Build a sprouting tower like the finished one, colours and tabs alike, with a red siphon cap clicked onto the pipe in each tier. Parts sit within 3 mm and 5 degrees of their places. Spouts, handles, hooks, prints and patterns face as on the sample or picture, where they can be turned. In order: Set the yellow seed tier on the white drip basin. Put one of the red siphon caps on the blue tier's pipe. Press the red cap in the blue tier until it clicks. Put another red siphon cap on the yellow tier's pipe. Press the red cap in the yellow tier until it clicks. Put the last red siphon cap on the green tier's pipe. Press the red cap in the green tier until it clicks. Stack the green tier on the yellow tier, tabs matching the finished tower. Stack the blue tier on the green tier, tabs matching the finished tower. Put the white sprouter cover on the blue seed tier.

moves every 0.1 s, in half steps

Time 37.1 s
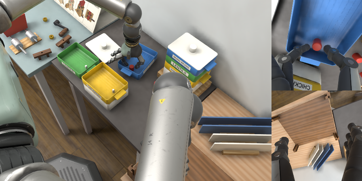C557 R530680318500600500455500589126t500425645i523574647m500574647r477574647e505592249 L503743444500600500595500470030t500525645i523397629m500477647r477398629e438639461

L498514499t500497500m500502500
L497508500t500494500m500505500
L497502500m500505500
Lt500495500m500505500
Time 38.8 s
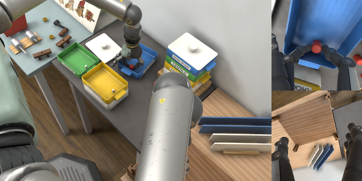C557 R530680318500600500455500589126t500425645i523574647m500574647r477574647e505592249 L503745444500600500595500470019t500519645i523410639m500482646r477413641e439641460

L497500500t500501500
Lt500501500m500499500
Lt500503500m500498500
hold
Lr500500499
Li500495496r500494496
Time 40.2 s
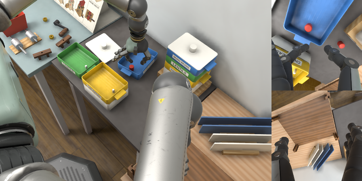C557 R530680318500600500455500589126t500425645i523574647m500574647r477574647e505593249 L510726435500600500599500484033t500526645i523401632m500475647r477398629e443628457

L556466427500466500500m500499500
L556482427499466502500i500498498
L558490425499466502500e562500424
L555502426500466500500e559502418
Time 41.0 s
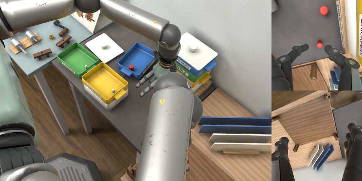C557 R530680318500600500455500589126t500425645i523574647m500574647r477574647e505592249 L536728402499600499594501535034t500527645i523397629m500474647r477397629e467632423

L539544449501476498500
L526536464501484498500
L513522479500490497500
L502508494
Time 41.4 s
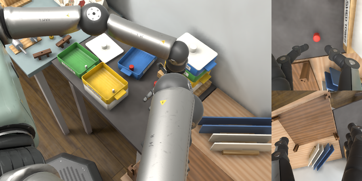C557 R530680318500600501455500589126t500425645i523574647m500574647r477574647e505592250 L542735395500600499589501545034t500527645i523397629m500474647r477397629e471640407

hold
hold
hold
hold
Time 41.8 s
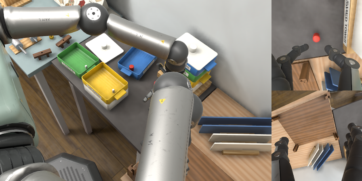C557 R530680318500600500455500589126t500425645i523574647m500574647r477574647e505592250 L542735395500600499589500545034t500527645i523397629m500474647r477397629e471641407

L496498499
L494504500
L494518500
L494534500
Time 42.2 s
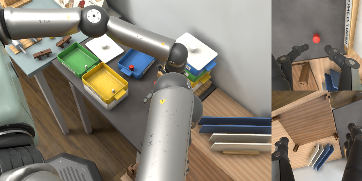C557 R530680318500600500455500589126t500425645i523574647m500574647r477574647e505592250 L542738395500600499589500545034t500527645i523397629m500474647r477397629e471642407

L493548499
L494548500t500497500m500504500
L494536500t500495500m500505500
L496518499m500505500
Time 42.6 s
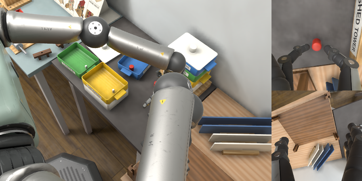C557 R530680318500600500455500589126t500425645i523574647m500574647r477574647e505592250 L542747394500600499589500545030t500525645i523397629m500477647r477397629e471649402

L494506500t500495500m500505500
Lt500495500m500505500
Lt500495500m500505500
Lt500498499m500504499
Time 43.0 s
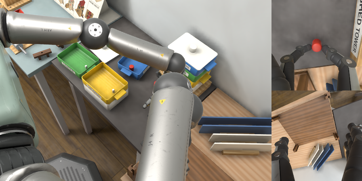C557 R530680318500600501455500589126t500425645i523574647m500574647r477574647e505592250 L542748394500600499589500545020t500520645i523397629m500482647r477397629e471650401

Lt500494498i500504503m500511496r500502502
Lt500489495i500506505m500518492r500505505
Lt500487495i500506505m500520491r500508506
Lt500486495i500506505r500507506
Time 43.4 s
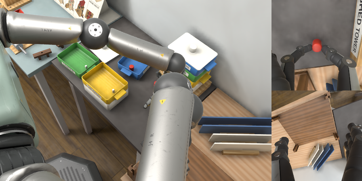C557 R530680318500600500455500589126t500425645i523574647m500574647r477574647e505592250 L542748394500600499589500545017t500519644i523402633m500484646r477402633e471650401

L490498502i500506505r500506505
Li500507505m500519492r500507505
Li500507504
L493496502i500507504
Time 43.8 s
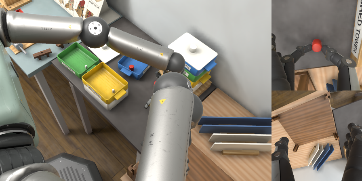C557 R530680318500600500455500589126t500425645i523574647m500574647r477574647e505592250 L542748395500600499589500545017t500519644i523411639m500484646r477411640e471650403

Li500507504r500504502
Li500507504r500504503
L492488501i500507504r500505503
L486476501502498501500
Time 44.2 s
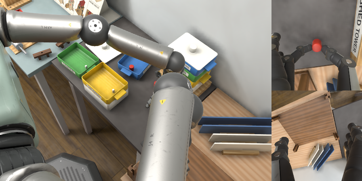C557 R530680318500600501455500589126t500425645i523574647m500574647r477574647e505592250 L541747395500600500589500545017t500519644i523418644m500484646r477415643e471649404

L469460505502492501500i500504502r500499499
L448446508499486502500r500500499
L433434513498480499500
L423434512498478499500i500502500r500503501e464442596
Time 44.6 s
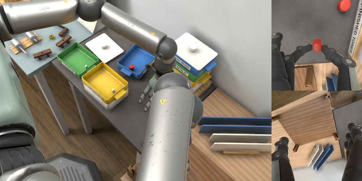C557 R530680318500600501455500589126t500425645i523574647m500574647r477574647e505592250 L532737396500600500584500554017t500519644i523421645m500484646r477416642e467640423

L416438511499476502500r500505502e463428579
L411446510499474502500r500506503e461424562
L406454510499474502500e456444562
L404456512499472502500e453458560
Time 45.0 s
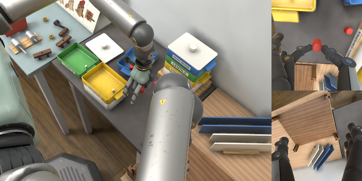C557 R530680318500600501455499589126t500425645i523574647m500574647r477574647e505592249 L511723399501600500571499571017t500519644i523423645m500484646r477422645e457625440

L402468515497472503500e451462553
L400474516497470503500e448472553
L405490515500472503500e454494550
L412504513500474503500e458506545
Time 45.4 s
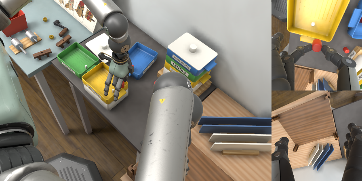C557 R530680318500600501455500589126t500425645i523574647m500574647r477574647e505592249 L493719402501600500556500583017t500519644i523423645m500484646r477423645e446619452

L434512508499480502500e471510527
L458512506499488502500
L479508503
hold
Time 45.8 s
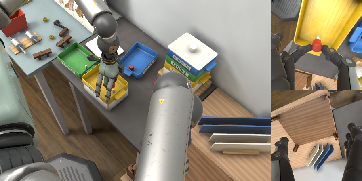C557 R530680318500600500455500589126t500425645i523574647m500574647r477574647e505593250 L483722404500600499547501588017t500519644i523423645m500484646r477423645e440621457

hold
hold
hold
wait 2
L501498498
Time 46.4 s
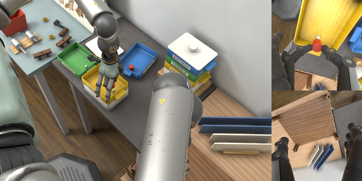C557 R530680318500600500455500589126t500425645i523574647m500574647r477574647e505593250 L483722404500600499547501588017t500519644i523423645m500484646r477423645e440621457

hold
L500500500
hold
hold
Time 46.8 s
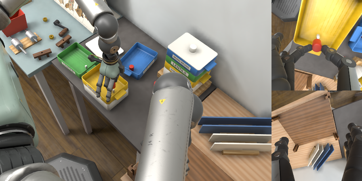C557 R530680318500600500455500589126t500425645i523574647m500574647r477574647e505593250 L483722404500600499547501588017t500519644i523423645m500484646r477423645e441621457

L497510503
L498524506
L499530504
L497532503
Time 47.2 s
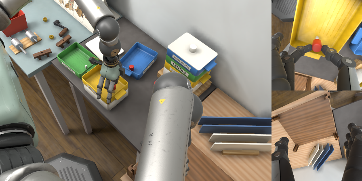C557 R530680318500600500455500589126t500425645i523574647m500574647r477574647e505593250 L484727404500600499547501588017t500519644i523423645m500484646r477423645e441624457

L496526502
L497516500
L498506499
L497502500
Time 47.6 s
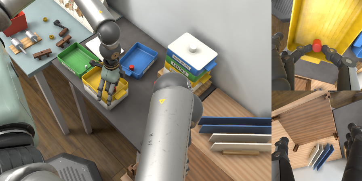C557 R530680318500600500455500589126t500425645i523574647m500574647r477574647e505593249 L483730404500600499547501588017t500519644i523423645m500484646r477423645e442627457

hold
hold
L497506500
L497512500t500490497m500515495
L497512500t500497499m500505499
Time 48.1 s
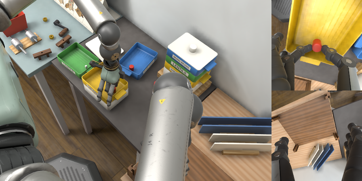C557 R530680318500600500455500589126t500425645i523574647m500574647r477574647e505593249 L483732404500600499547501588017t500519644i523423645m500484646r477423645e442628457

L497508500t500501500m500499500
hold
Lt500501500m500500499
Lt500501500m500500499
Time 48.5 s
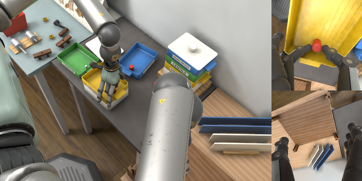C557 R530680318500600500455500589126t500425645i523574647m500574647r477574647e505593250 L483733404500600499547501588021t500520644i523423645m500482646r477423645e443629457

Lt500503500i500497499m500497500r500497499
Lt500504500m500496500
Lm500497500
Lt500502500i500489494m500498500r500489494
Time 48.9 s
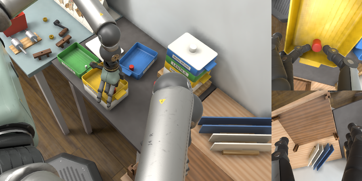C557 R530680318500600500455500589126t500425645i523574647m500574647r477574647e505593250 L483733404500600499547501588026t500523645i523421644m500479646r477420644e443629457

Li500484491r500484490
L497488500i500484490r500483489
L497480500t500499500i500485489m500500501r500485489
L497478500t500496500m500504500
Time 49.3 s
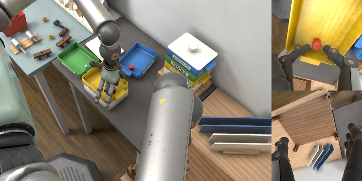C557 R530680318500600500455500589126t500425645i523574647m500574647r477574647e505593250 L483732405500600499547501588028t500524645i523405636m500478646r477404635e442627457

L498480499m500504500
L498488499t500496500m500505500
Lt500496500m500505500
Lt500496500m500504500
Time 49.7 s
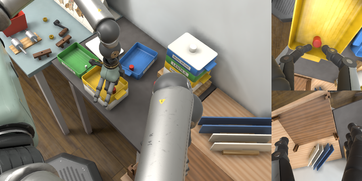C557 R530680318500600500455500589126t500425645i523574647m500574647r477574647e505593250 L483729404500600499547501588021t500520645i523398629m500482646r477398630e442626457

Lt500496500m500505500
Lt500496500m500505500
L497498500t500496500
Lt500496500m500505500
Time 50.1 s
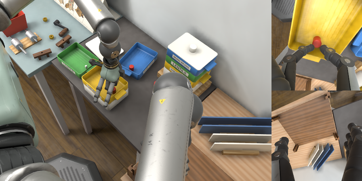C557 R530680318500600500455500589126t500425645i523574647m500574647r477574647e505593250 L483729404500600499547501588010t500516645i523398629m500488646r477398630e442626457

Lt500496500m500505500
Lt500496500m500505500
Lt500496500m500505500
Lt500496500m500504500
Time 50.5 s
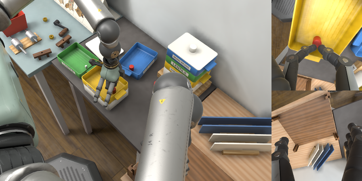C557 R530680318500600500455500589126t500425645i523574647m500574647r477574647e505593250 L483729404500600499547501588001t500511644i523398629m500493647r477398630e442626457

Lt500496500
Lt500496501
Lt500499500m500503499
Lt500495498i500502502m500510496r500501500
Lt500497498i500505504m500507497r500503503
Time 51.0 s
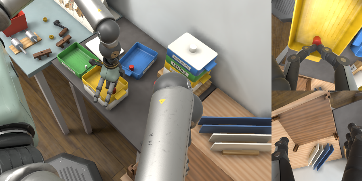C557 R530680318500600500455500589126t500425645i523574647m500574647r477574647e505593250 L483729404500600499547501588000t500509645i523398629m500495647r477399630e442626457

L497502500i500506505r500504503
L494506500503498500500i500506505r500502502
L493512499i500506504r500502501
L494518500i500506504r500504503
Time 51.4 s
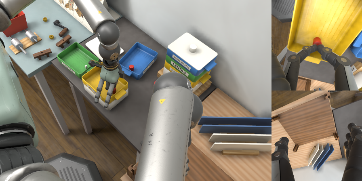C557 R530680318500600500455500589126t500425645i523574647m500574647r477574647e505593250 L483730404500600500546500589000t500509645i523406636m500496646r477404634e442627457

L496522502t500491496i500503502m500513494r500503502
L496528502t500480489i500502502m500529482r500504503
L494530500t500469481i500505503m500541468r500505504
Lt500469480i500507504m500541466r500507504
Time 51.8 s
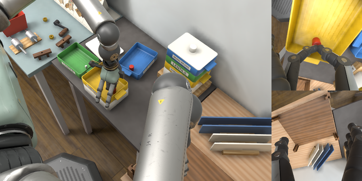C557 R529680318500600501455500589126t500425645i523574647m500574647r477574647e505593250 L483731405501600501546499589000t500509644i523409638m500498645r477407637e443627457

Lt500470481i500507504m500541467r500506504
Li500507504
Li500506503r500506503
L491520498i500506503r500505503e502506501
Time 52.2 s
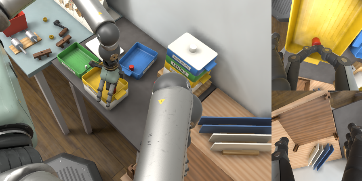C557 R530680318500600501455500589126t500425645i523574647m500574647r477574647e505593250 L483731405501600502546498589000t500508643i523418643m500498644r477415642e443627456

L491506498
L493496496t500474484i500501500m500537472r500499500
L494492498t500488493i500490495m500518488r500491495
L497492500t500499500i500483490m500500499r500488492
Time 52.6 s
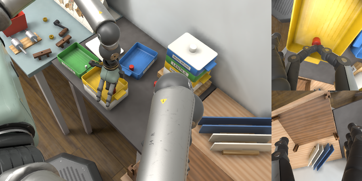C557 R530680318500600500455500589126t500425645i523574647m500574647r477574647e505592250 L483730404500600501546500589000t500508643i523419643m500497645r477414642e443626456

L496494502t500508502i500483489m500488502r500484487
Lt500511502i500487491m500485502
Lt500514501i500490492m500484501
Lt500512500i500494495m500488500r500491493
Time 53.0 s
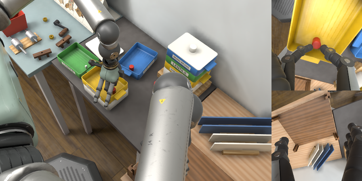C557 R530680318500600501455500589126t500425645i523574647m500574647r477574647e505592249 L483730405500600500546500589019t500519645i523398630m500482647r477403634e442626457

hold
Li500498498r500496496
Li500496497
L497504500
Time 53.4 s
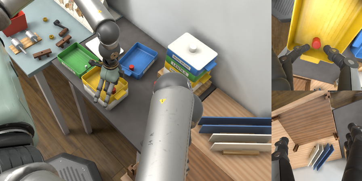C557 R530680318500600500455500589126t500425645i523574647m500574647r477574647e505592250 L483730405500600500546500589029t500524645i523398630m500477646r477398629e442626457

L497514500i500498498
L497520500
L497516500
L497510500t500497500m500503500
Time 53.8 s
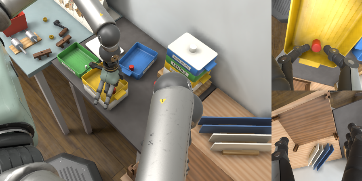C557 R530680318500600500455500589126t500425645i523574647m500574647r477574647e505592250 L483733405500600500546500589029t500524645i523397629m500477646r477398629e443628457

L497506500t500496500m500504500
Lt500496500m500504500
L497500500t500496500m500504500
Lt500498500m500504499
Lt500488496i500504503m500519493r500503503
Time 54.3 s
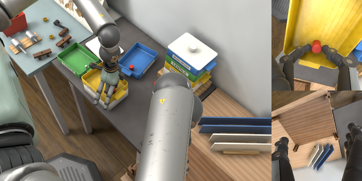C557 R530680318500600500455500589126t500425645i523574647m500574647r477574647e505592250 L483734405500600500546500589021t500520645i523397629m500481646r477398629e443629456

L497496500t500479490i500506505m500532483r500505504
L497492500t500475488i500506505m500536479r500506505
L497492500t500478489i500506505m500532482r500506505
L497494500t500478490i500506505m500532483r500506505
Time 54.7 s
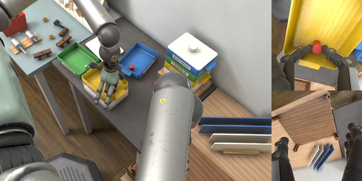C557 R530680318500600500455500589126t500425645i523574647m500574647r477574647e505592250 L483733405500600500546500589016t500518644i523403634m500484645r477403633e443628457

Li500507505m500531484r500507505
Li500507504r500507504
Lt500479491i500507504r500507504
L497500500t500489496i500501501m500517494r500501501
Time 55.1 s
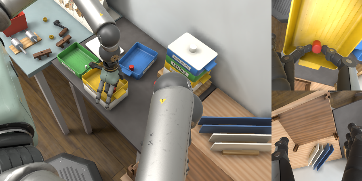C557 R530680318500600500455500589126t500425645i523574647m500574647r477574647e505592250 L483733405500600500546500589016t500518644i523411639m500484645r477411639e443628457

L497506500t500500499i500496498m500501500r500496498
L497506500t500501500i500495497m500499500r500495497
L497502500
Lt500501500m500500499
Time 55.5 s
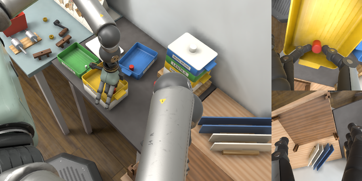C557 R530680318500600500455500589126t500425645i523574647m500574647r477574647e505592250 L483734405500600500546500589021t500520644i523408637m500481646r477407637e443629456

Lm500500499
L497490500
L497472500
L506452502500496497500t500503500m500497500
L520438507500490497500t500505500i500495497m500495501r500496497
